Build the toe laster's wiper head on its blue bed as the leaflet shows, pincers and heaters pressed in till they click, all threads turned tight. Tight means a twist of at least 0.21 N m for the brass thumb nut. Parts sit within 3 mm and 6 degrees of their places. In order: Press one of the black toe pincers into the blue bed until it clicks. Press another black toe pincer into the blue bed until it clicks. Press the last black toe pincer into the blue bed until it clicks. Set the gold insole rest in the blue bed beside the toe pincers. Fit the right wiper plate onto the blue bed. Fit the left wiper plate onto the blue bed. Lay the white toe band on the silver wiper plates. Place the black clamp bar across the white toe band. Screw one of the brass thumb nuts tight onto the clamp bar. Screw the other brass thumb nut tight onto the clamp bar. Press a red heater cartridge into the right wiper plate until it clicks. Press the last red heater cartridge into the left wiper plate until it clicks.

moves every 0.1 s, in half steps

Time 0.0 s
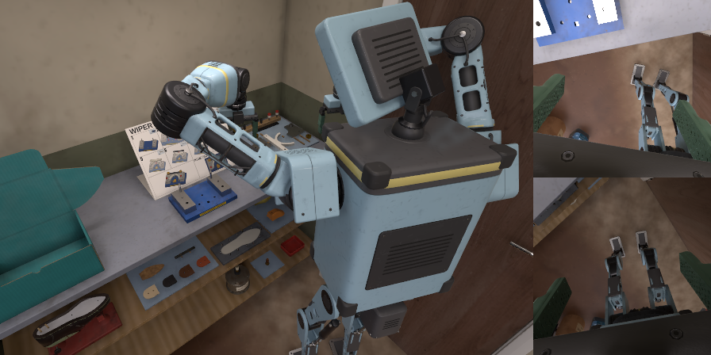C540 R567650492499600500596501526110e632563468 L479654474500600499597500525110e455586402

hold
R500496500 L500496500
Re504500500 Le494508497
R500496498e508506505 L500496498e490520497
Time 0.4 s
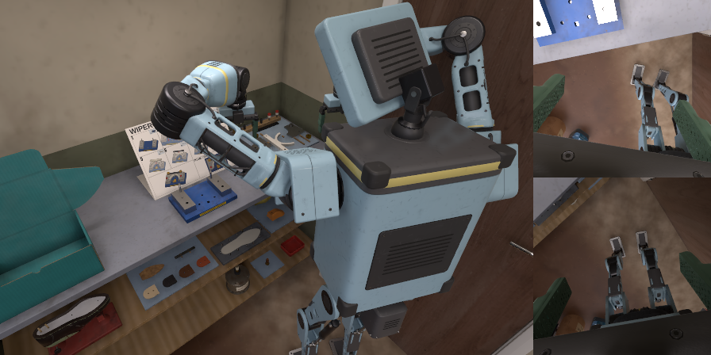C540 R567650492499600500596501526110e632563468 L479653474500600499597500525110e455587402

Re511514511 Le486530499
R500498500e515518512 Le486538499
Re516518504 Le488536495
Re513526507 L500500498e490540501
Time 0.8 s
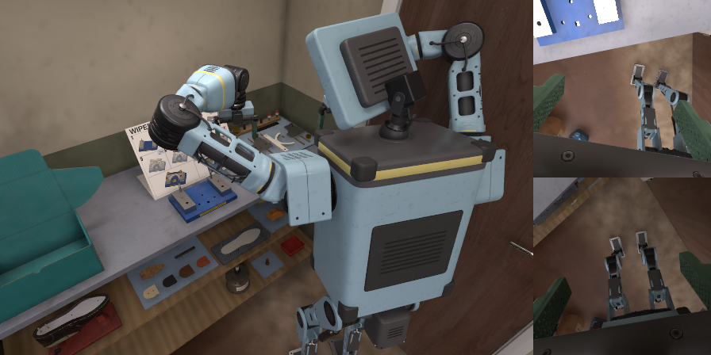C540 R566650492500600500596500527110e635567470 L479654473501600499597500525110e452594402

R504500502e519534516 Le492540501
R505500507e523540528 L507498507e496532502
R511504511e523540534 Le498526504
R513500511500500502500 L512522517
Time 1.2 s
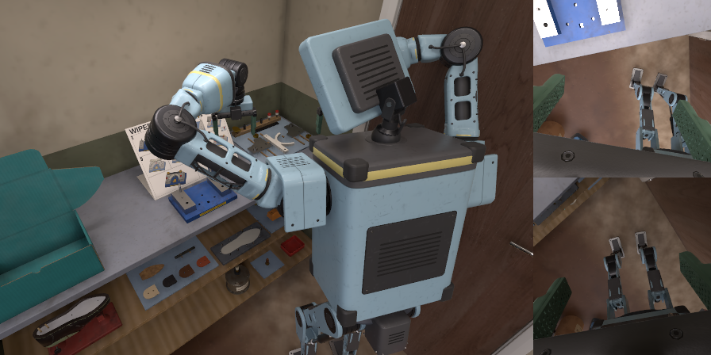C540 R565649491500600501596499527110e636570471 L478647472500600504597499525110e452598399

hold
hold
hold
hold
R506502505
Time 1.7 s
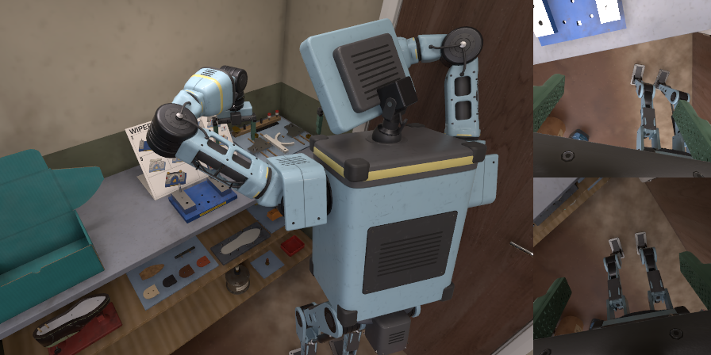C540 R565650491500600502596499527110e636570471 L478653473501600500597499525110e452598402

R500502500
R498504500
R496504502
hold
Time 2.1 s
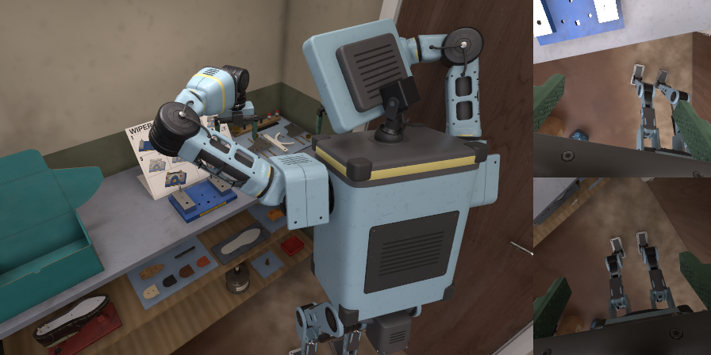C540 R564650489500600502596500527110e635570471 L479653473500600500597500525110e452598402

L501502506
R501502506500500500500
R504502504
R502502504
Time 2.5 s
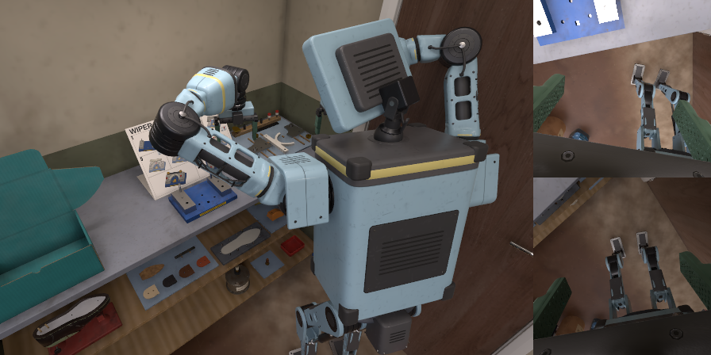C540 R564650490500600502596500527110e634570471 L479654474500600499597500525110e452598402

R502500504e508510517
Re510512521
hold
hold
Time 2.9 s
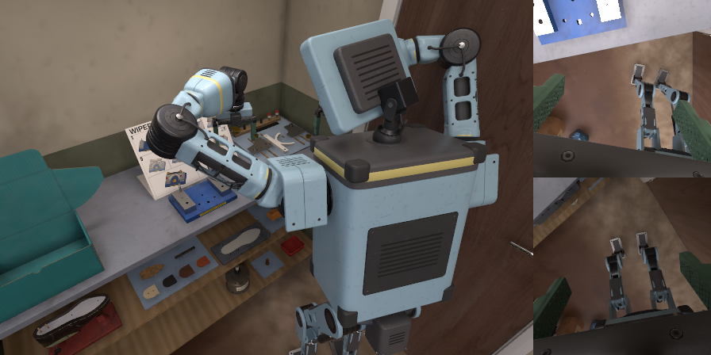C540 R563649488500600503596499527110e635571473 L478654472501600500597499525110e451599402

hold
hold
B501499504
B503500510
R508506517496500502500 B505501519
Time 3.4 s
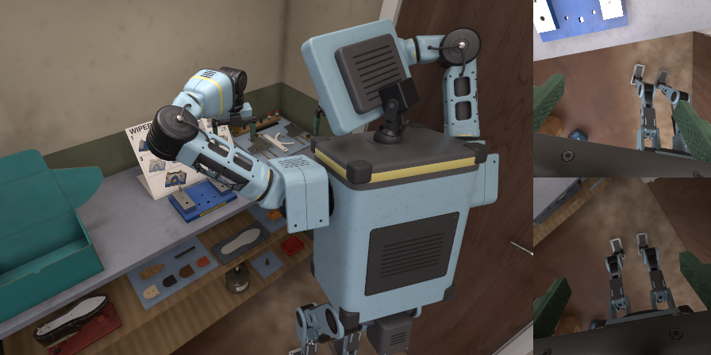C540 R562649487500600503596499529110e634571474 L477653470500600500596500527110e452599401

R506508521 B508502527
R504506519498500500500
hold
hold
